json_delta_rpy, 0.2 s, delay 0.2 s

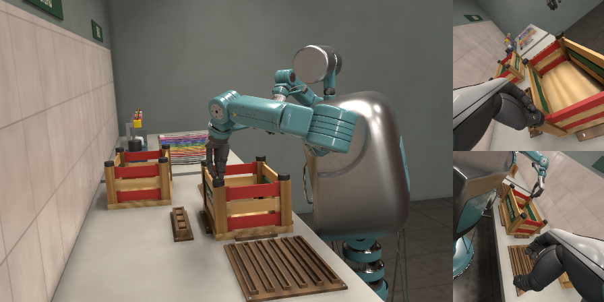R 340 -205 1071, 0 0 -100, 29 96 0, 48, tips 15 15 124, 21 78 125, 4 78 125. L 346 369 1038, 0 0 -100, -73 69 0, 7, tips 15 -36 125, 21 -57 125, 4 -57 125. Base. Camera -135 1479 1338, 37 -91 -19, -93 -37 -5

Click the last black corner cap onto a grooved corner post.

{"left": {"position": {"x": -0.1, "y": -0.3, "z": -7.0}}}
